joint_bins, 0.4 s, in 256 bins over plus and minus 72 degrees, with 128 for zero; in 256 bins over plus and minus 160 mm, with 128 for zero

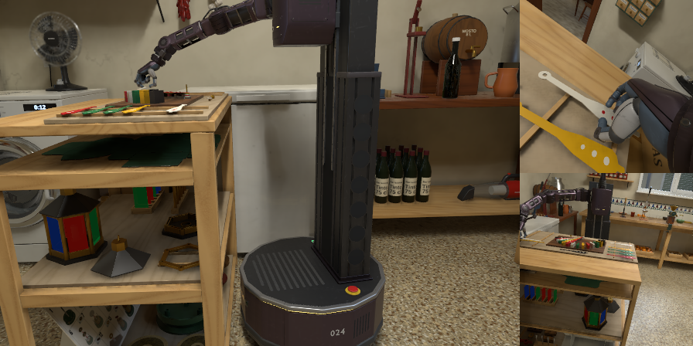R joints 83 62 -112 43 134 -36 -25, 560 -517 875, 3 17 -99, 98 -17 0, 13, tips 14 21 91, 15 55 92, 5 37 58, -8 34 51, -18 33 47. Torso joints 653. Base. Camera 419 1175 944, -19 -94 -27, -98 20 -2

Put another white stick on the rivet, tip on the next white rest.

132 130 127 131 124 126 132 31 128 128 128 128 128 128 128 128 128 128 128 128 128 128 128 128 128 128 128
